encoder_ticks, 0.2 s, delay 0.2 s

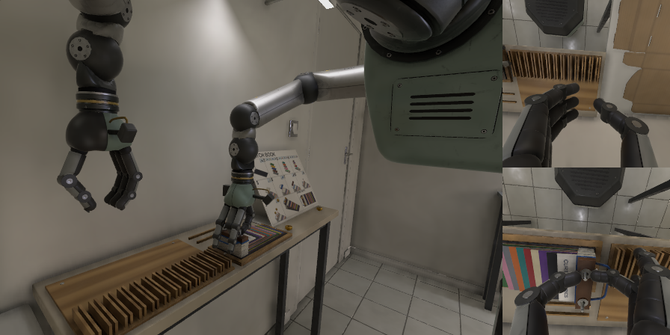R joints 91 7 -114 96 -66 -1 78, 456 8 887, 0 1 -100, -17 98 1, 11, tips 0 -16 129, 23 77 145, 0 13 131, -23 78 145. L joints 123 55 -128 112 -74 13 53, 484 334 1040, -1 0 -100, -1 100 0, 21, tips 0 20 144, 23 -19 147, 0 -19 147, -23 -18 146. Torso joints 804. Base. Camera 28 496 1166, 63 -77 -14, -77 -64 5
3085,2133,753,3144,1300,2033,2938,11,0,-16,129,23,77,145,0,13,131,-23,78,145,3443,2675,592,3318,1208,2198,2651,21,0,20,144,23,-19,147,0,-19,147,-23,-18,146,804,0,0,2048

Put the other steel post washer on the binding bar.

3085,2133,753,3144,1300,2032,2938,16,0,-19,129,23,83,142,0,17,131,-23,84,142,3443,2675,592,3319,1208,2198,2651,22,0,20,144,23,-19,147,0,-19,147,-23,-18,146,804,0,0,2048
